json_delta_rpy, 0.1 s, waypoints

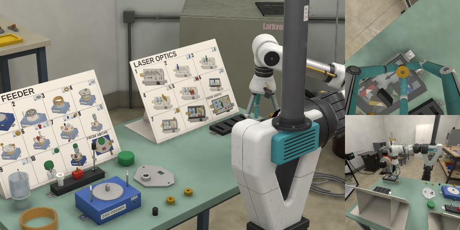R 423 -358 86, -1 0 -100, 90 44 -1, 19, tips 0 -16 198, 15 6 199, -12 11 199. Base. Camera -759 923 946, 72 -55 -42, -61 -79 1

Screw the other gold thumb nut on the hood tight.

{"arm": {"position": {"x": 0.7, "y": -0.5, "z": 0.5}, "rotation": {"roll": 0.0, "pitch": 0.0, "yaw": 0.7}, "grip": 0.18, "thumb": {"thumb_x": 1.0, "thumb_y": 27.2, "thumb_z": -11.0}, "index": {"index_x": -42.8, "index_y": -7.4, "index_z": -19.9}, "middle": {"middle_x": 28.1, "middle_y": -32.9, "middle_z": -18.4}}, "base": {"forward": -0.1, "left": 0.5, "turn_left": 0.0}}
